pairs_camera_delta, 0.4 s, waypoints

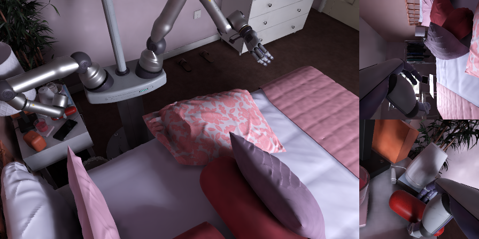R -737 -43 1662, -4 61 79, -51 -69 51, 64, tips 17 13 137, 26 93 138, 5 94 138, -15 90 134. L 419 -295 1282, 76 59 26, 16 -57 81, 56, tips 17 -15 137, 26 -88 137, 5 -88 138, -15 -88 133. Camera 1264, -1 -64 -77

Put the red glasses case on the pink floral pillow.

R: position x=+0 y=+0 z=+1 rotation rx=-0.1 ry=+0.0 rz=+0.0 grip=-25 thumb thumb_x=+0 thumb_y=+22 thumb_z=-2 index index_x=-1 index_y=-16 index_z=-1 middle middle_x=+0 middle_y=-12 middle_z=-1 ring ring_x=+0 ring_y=-5 ring_z=-1 | L: position x=+0 y=+0 z=+0 grip=-1 thumb thumb_x=+0 thumb_y=+0 thumb_z=+0 index index_x=+0 index_y=+0 index_z=+0 ring ring_x=+0 ring_y=+1 ring_z=+1
